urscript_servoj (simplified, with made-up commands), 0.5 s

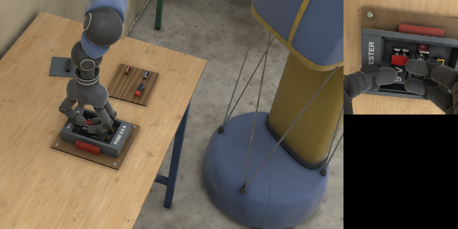R joints 107 6 -119 73 -70 24 24, 893 48 46, -1 -2 -100, -68 73 0, 11, tips 0 -17 158, 15 16 160, -15 17 161. Torso joints 588. Base. Camera 1354 1005 1243, -42 -54 -73, -85 52 10
servoj([1.8756, 0.1005, -2.0760, 1.2741, -1.2203, 0.4237, 0.4189])
rq_move(237)
set_thumb([0.000, -0.017, 0.158])
set_index([0.015, 0.016, 0.160])
set_middle([-0.015, 0.017, 0.161])
set_torso([0.588])
set_base([0.000, 0.000, 0.0000])

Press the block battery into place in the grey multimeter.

servoj([1.8830, 0.0897, -2.0623, 1.3050, -1.2309, 0.3835, 0.4855])
rq_move(211)
set_thumb([0.000, -0.025, 0.159])
set_index([0.015, 0.023, 0.160])
set_middle([-0.015, 0.024, 0.161])
